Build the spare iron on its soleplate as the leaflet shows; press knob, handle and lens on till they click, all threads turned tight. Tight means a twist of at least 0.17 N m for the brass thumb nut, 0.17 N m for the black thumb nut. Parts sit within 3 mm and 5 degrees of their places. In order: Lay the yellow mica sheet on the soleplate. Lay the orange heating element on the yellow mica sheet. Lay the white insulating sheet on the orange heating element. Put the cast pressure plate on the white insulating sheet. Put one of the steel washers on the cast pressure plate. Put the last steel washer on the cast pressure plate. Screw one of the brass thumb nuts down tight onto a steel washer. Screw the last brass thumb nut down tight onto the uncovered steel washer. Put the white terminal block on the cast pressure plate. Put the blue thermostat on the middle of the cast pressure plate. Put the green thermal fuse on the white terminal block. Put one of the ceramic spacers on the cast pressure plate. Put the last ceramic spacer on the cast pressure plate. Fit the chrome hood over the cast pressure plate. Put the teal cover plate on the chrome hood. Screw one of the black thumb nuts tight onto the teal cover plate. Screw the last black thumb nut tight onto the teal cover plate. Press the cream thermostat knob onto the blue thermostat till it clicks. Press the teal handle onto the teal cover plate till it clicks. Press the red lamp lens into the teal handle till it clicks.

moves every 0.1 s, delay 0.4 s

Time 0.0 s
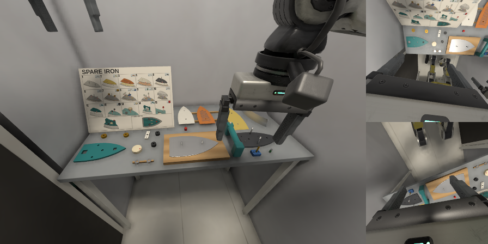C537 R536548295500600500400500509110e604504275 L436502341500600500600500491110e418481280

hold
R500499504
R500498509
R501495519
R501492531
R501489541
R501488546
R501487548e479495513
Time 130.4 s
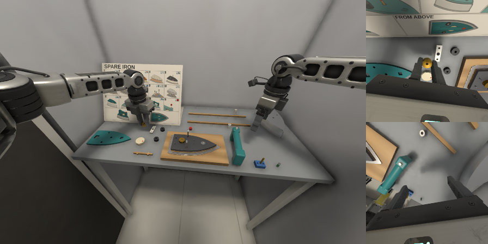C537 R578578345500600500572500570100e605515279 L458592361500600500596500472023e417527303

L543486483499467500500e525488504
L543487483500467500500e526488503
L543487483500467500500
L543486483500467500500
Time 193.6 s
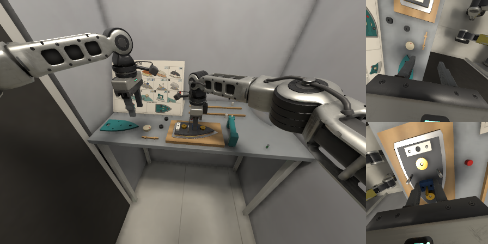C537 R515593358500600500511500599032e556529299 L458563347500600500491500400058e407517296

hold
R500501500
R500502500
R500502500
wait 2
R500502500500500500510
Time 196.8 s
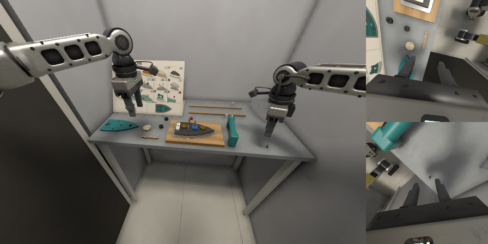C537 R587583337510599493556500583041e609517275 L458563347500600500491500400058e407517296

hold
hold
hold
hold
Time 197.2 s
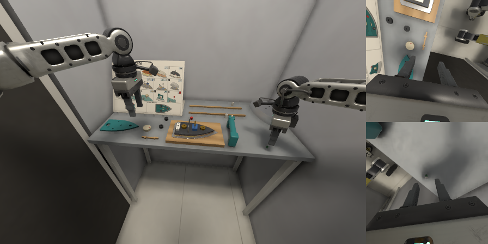C537 R592592335511599492559500581041e611521274 L458563347500600500491500400058e407517296

R500500500500500500486
hold
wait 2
R500502500
R500505500
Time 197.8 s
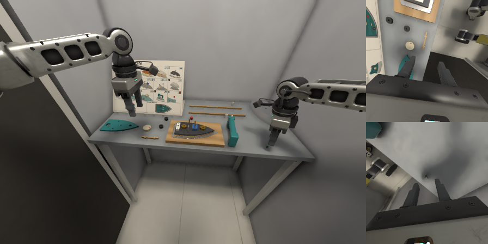C537 R592592335511599492558500581032e612521274 L458563347500600500491500400058e407517296

R499510500
R499515499
R499515499
R500511500
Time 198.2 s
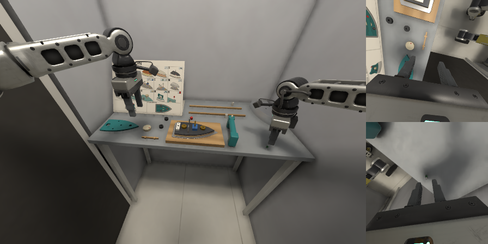C537 R592593335511599492558500581027e612521274 L458563347500600500491500400058e407517296

R500506500
hold
R500501500
hold
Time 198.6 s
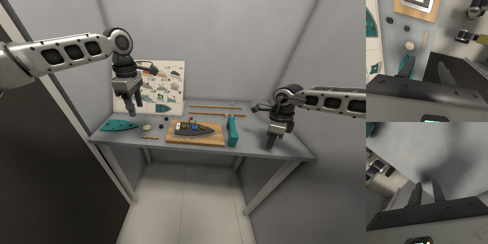C537 R592598335511599492558500581027e611524275 L458563347500600500491500400058e407517296

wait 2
R500499500500500500480
hold
R500500500
hold
R500497500
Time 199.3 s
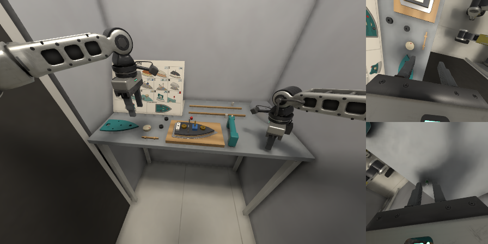C537 R592600335511599492558500581027e611524275 L458563347500600500491500400058e407517296

R499490500e499493500
R496479501500497500500e498488500
R490467503500492500500e497484499
R481462506500484500500
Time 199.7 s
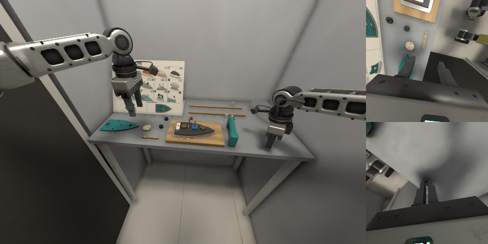C537 R592599335511599492558500581007e611524275 L458563347500600500491500400058e407517296

R469463509500475500500
R460471511500469500500
R456480512500466500500
R455487513500464500500
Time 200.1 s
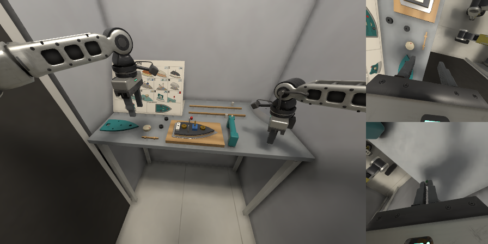C537 R590591335511599493554500584007e611520275 L458563347500600500491500400058e407517296

R454493514500464500500
R454496514500464500500
R454498513500464500500
R454499512500464500500e472498515
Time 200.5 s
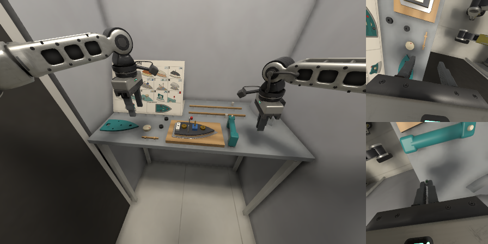C537 R574578340513599498514500599007e604514280 L458563347500600500491500400058e407517296

R454499513500463500500
R454498513501463500500
R453499512500464500500
R453499513500464500500
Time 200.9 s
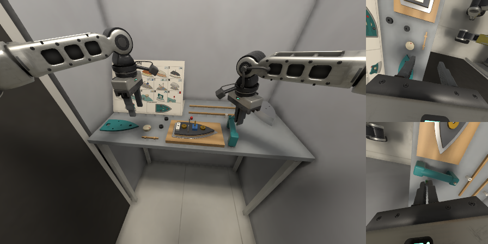C537 R554576346513599505461500592007e593514287 L458563347500600500491500400058e407517296

R453499513500463500500
R454498512501463501500
R454499512500464501500
R454500512500464500500
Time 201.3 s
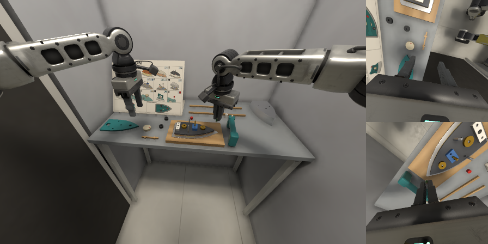C537 R534575351508599511419500558007e580515293 L458562347500600500491500400058e407517296

R455503511501465500500
R461508509501470500500
R471516507501477500500
R482520505500485500500
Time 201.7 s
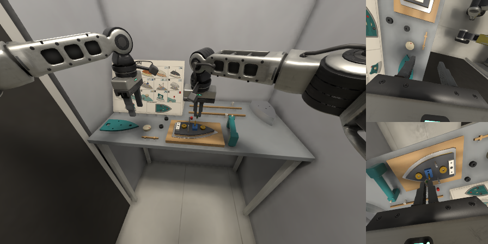C537 R514574357501599514400500508007e564518298 L458562347500600500491500400058e407517296

R492518503500493500500
R498512501
R500506500
hold
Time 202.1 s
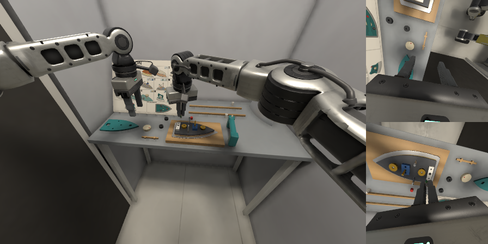C537 R498578360495599513406500465007e547524298 L458562347500600500491500400058e407517296

hold
hold
hold
hold
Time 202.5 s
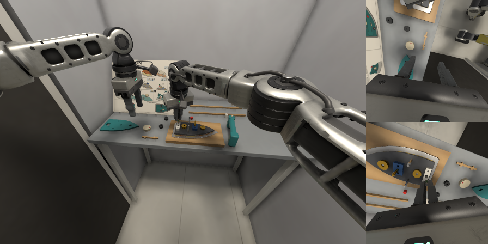C537 R495584361494599512409500459007e544528298 L458562347500600500491500400058e407517296

hold
R500504501
R500509501
R500512500
R500511500
R500509500
R500506500
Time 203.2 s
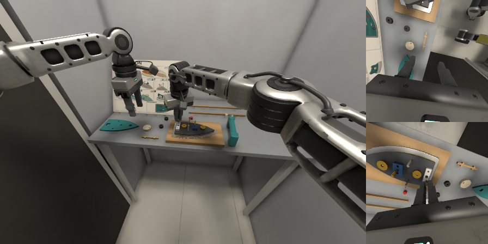C537 R496585361494599512409500459007e544528298 L458562347500600500491500400058e407517296

R500503500
hold
hold
hold
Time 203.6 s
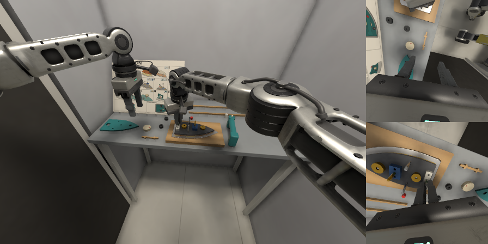C537 R495589361494599512409500459007e544530298 L458562347500600500491500400058e407517296

hold
R500503500
R500506500
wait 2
R500501500
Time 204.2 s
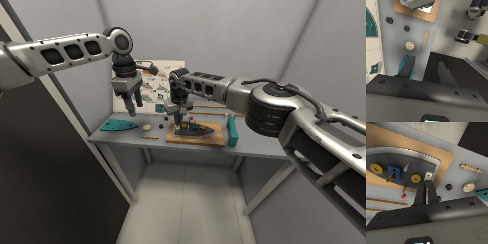C537 R495590361494599512409500459007e544531298 L458562347500600500491500400058e407517296

hold
hold
R500501500500500500525
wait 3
R500496500
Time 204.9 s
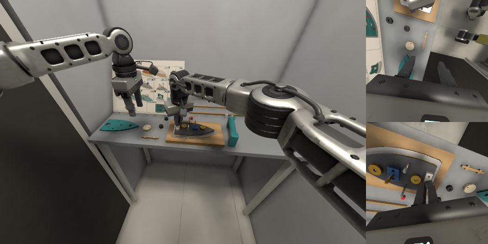C537 R496591361494599513409500459007e544531298 L458562347500600500491500400058e407517296

R501490500
R506480501500502500500
R516470503500505500500
R529470504500509500500
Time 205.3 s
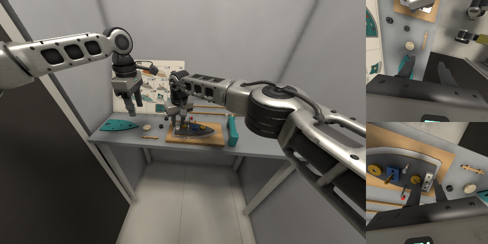C537 R496591361494599513409500459032e544532298 L458562347500600500491500400058e407517296

R543477506500513500500
R551487507500515500500
R554495507500516500500
R554499507500516500500
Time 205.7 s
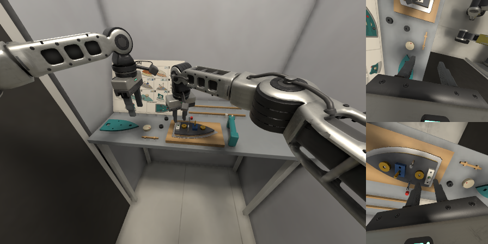C537 R499583362495599513407500462032e547527298 L458562347500600500491500400058e407517296

R555500508500516500500e532495495
R555500508500517500500
R555500507500517500500
R555501507499516500500
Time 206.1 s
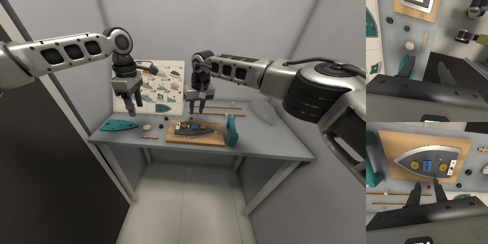C537 R519577364498599514402500483032e563522298 L458562347500600500491500400058e407517296

R555501508499516500500
R553502507500517500500
R553503507500516499500
R548510506500514499500
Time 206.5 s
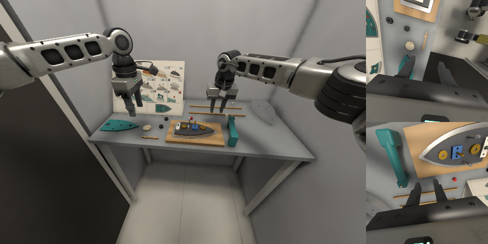C537 R543577368501599514400500507032e576522296 L458563347500600500491500400058e407517296

R539520505500512500500
R527524504500509500500
R513521502
R503513501
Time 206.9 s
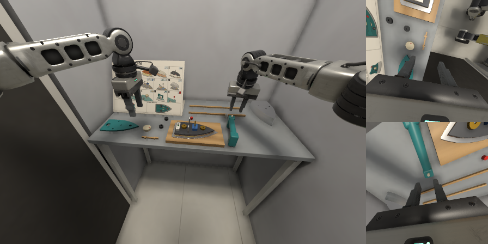C537 R566578371504599513405500531032e583523294 L458563347500600500491500400058e407517296

hold
hold
R500500500
hold
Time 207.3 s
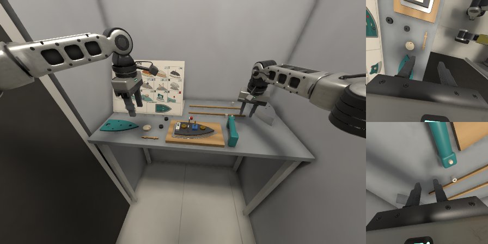C537 R578586372506599512410500543032e584528294 L458563347500600500491500400058e407517296

R500500500 B504500500
B513500500
B527500500
B540500500
B551500500
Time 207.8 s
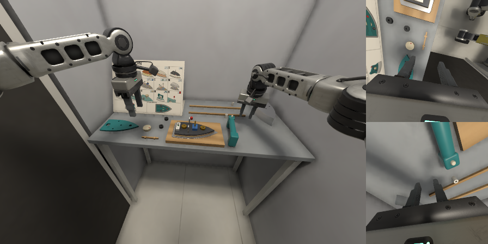C537 R578588372506599512410500543032e584529294 L458563347500600500491500400058e407517296

B558500500
B561500499
B561500499
B558500500
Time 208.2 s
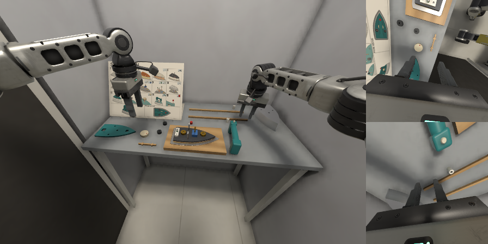C537 R578588373506599513410500543032e584529292 L458563347500600500491500400058e407517294

B552500500
B542500500
B529500500
B515500500
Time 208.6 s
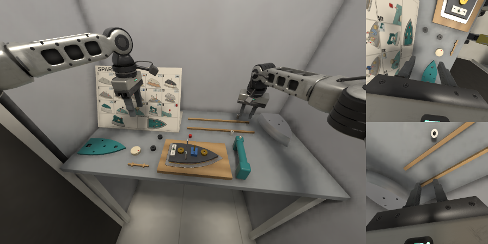C537 R578588372506599512410500543032e584529291 L458563347500600500491500400058e407517293

hold
hold
hold
hold
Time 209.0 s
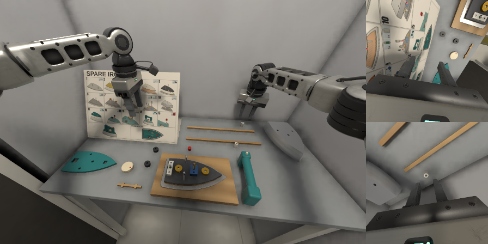C537 R578588372506599512410500543032e584529293 L458563347500600500491500400058e407517295

hold
hold
R498503500
R496506501
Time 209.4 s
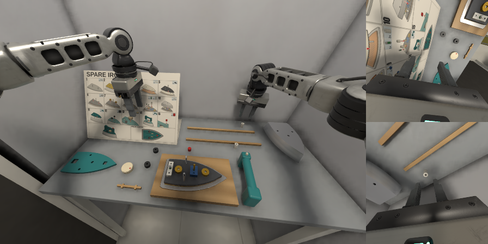C537 R578588372506599512410500543032e584529294 L458563347500600500491500400058e407517296

R497509501
R499509500
R500506500
R500502500
hold
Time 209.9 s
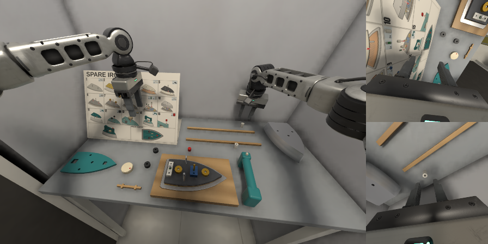C537 R577589373506599512410500543032e583530294 L458563347500600500491500400058e407517296

hold
hold
hold
hold
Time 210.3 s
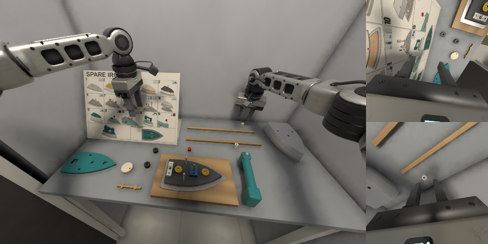C537 R577591373506599512410500543032e583531295 L458563347500600500491500400058e407517296

R500500499
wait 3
R501503498
R501507497
R502513496
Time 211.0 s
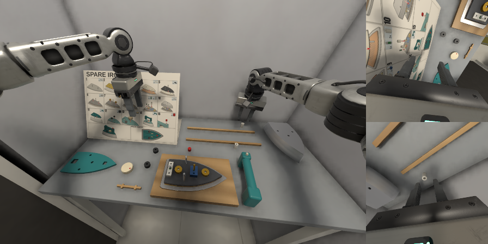C537 R577592372506599512410500543032e584531294 L458563347500600500491500400058e407517296

R502517496
R501515497
R500509499
R500504500
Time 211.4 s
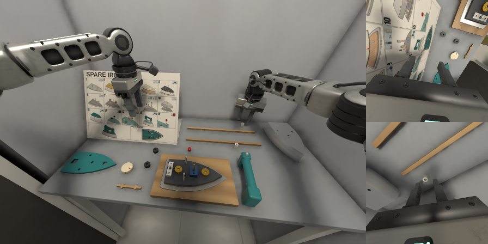C537 R577593372506599513410500543032e585531294 L458563347500600500491500400058e407517296

hold
hold
hold
hold
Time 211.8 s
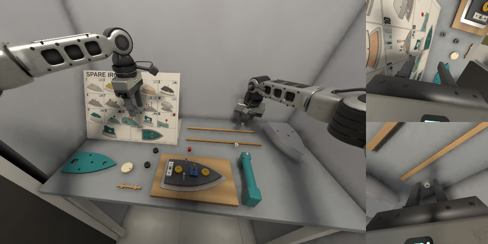C537 R578599371506599512410500543032e586534293 L458563347500600500491500400058e407517296

R500500500500499500478
hold
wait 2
R500497499
R499491499
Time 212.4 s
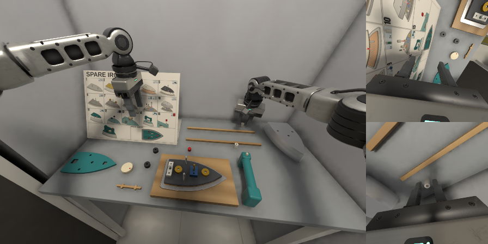C537 R578599371506599512410500543014e586534293 L458563347500600500491500400058e407517296

R494484495
R486479488
R477480481
R469485476
R464488472
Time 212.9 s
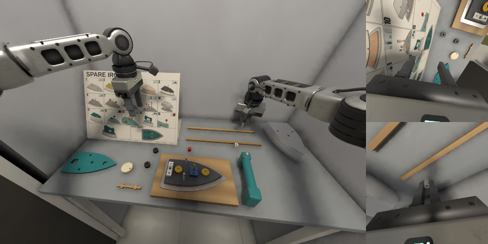C537 R578597370506599512409500542013e587533293 L458563347500600500491500400058e407517296

R462488470
R460488469
R459488468
R459488467
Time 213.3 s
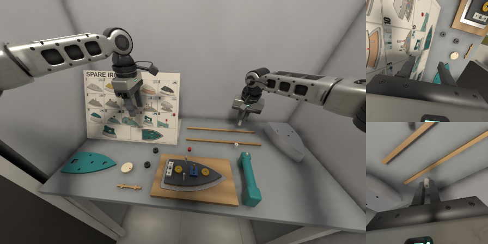C537 R568590363506599513409500542013e593527290 L458563347500600500491500400058e407517296

R459488468e493486501
R459489468
R459489468
R460488468
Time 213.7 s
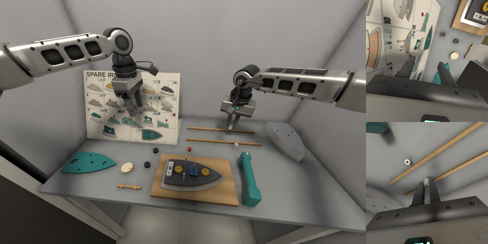C537 R552584350506599513409500542013e595522288 L458563347500600500491500400058e407517296

R460488468
R460488469
R461489469
R465490472
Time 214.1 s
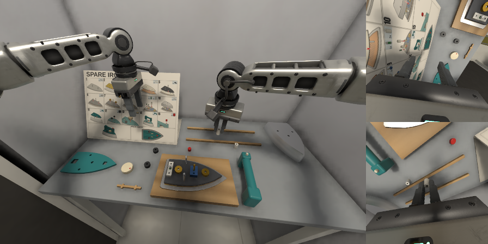C537 R534579336506599513409500542013e590516289 L458563347500600500491500400058e407517296

R472492478
R478495483
R481497485e485494502
R485501488e488495501
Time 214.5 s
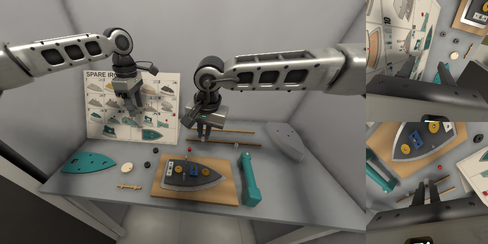C537 R517574322506599513409500542013e582512292 L458563347500600500491500400058e407517296

R491507493
R496508497
hold
hold
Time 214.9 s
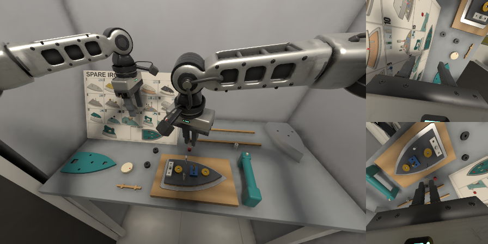C537 R507572314506599513409500543013e574509293 L458563347500600500491500400058e407517296

hold
hold
hold
hold
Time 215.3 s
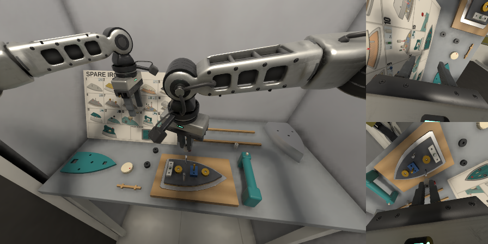C537 R504574312506599513409500542013e571509294 L458562347500600500491500400058e407517296

hold
R500505499
R501511498
R501514498
R500513499
R500510500
R500507500
hold
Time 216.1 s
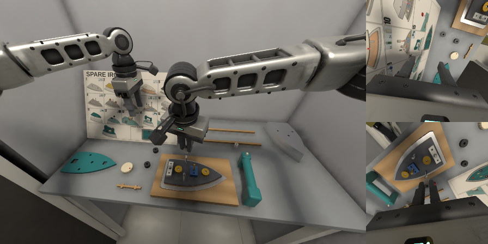C537 R504576311506599512409500542013e571510294 L458562347500600500491500400058e407517296

R500501500
hold
hold
hold
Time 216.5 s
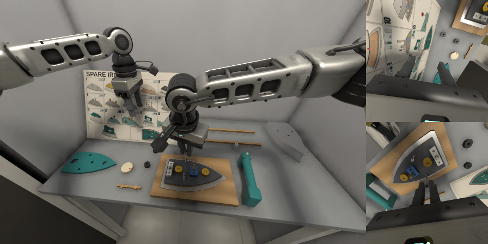C537 R504581311506599512409500542013e571512295 L458563347500600500491500400058e407517296

R500505500
R500512500
R500518500
R500521500
R500518500
R499512500
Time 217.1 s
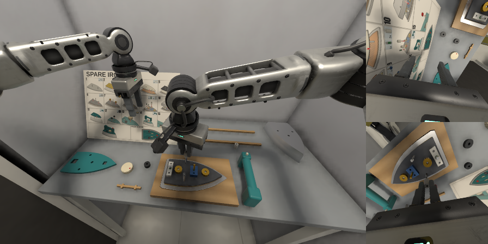C537 R504582311506599513409500542013e571513295 L458562347500600500491500400058e407517296

R499505500
hold
hold
R500500500500500500520
